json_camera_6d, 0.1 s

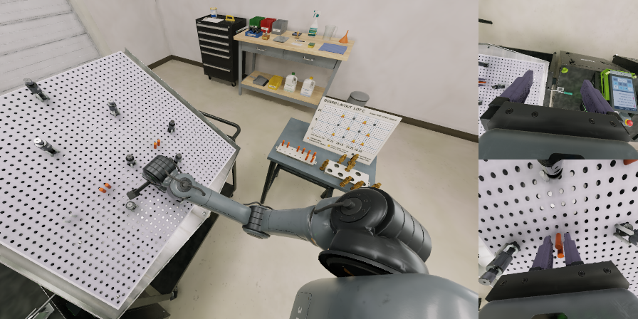R -326 99 637, -46 33 83, -75 -64 -16, 24. L -325 315 101, 0 61 79, -51 68 -53, 94. Base. Head -60 52. Camera 1611, 0 -61 -79
{"right": {"position": [-0.326, 0.099, 0.637], "rotation": [-0.478, 0.692, -0.540, -0.750, -0.642, -0.159], "gripper": 0.024}, "left": {"position": [-0.325, 0.315, 0.101], "rotation": [0.862, 0.400, -0.310, -0.506, 0.682, -0.528], "gripper": 0.094}, "base": [0.000, 0.000, 0.000], "head": [-1.040, 0.912]}

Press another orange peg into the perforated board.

{"right": {"position": [-0.316, 0.092, 0.621], "rotation": [-0.479, 0.692, -0.540, -0.750, -0.642, -0.158], "gripper": 0.024}, "left": {"position": [-0.325, 0.315, 0.101], "rotation": [0.862, 0.400, -0.310, -0.506, 0.682, -0.528], "gripper": 0.094}, "base": [0.000, 0.000, 0.000], "head": [-1.038, 0.912]}
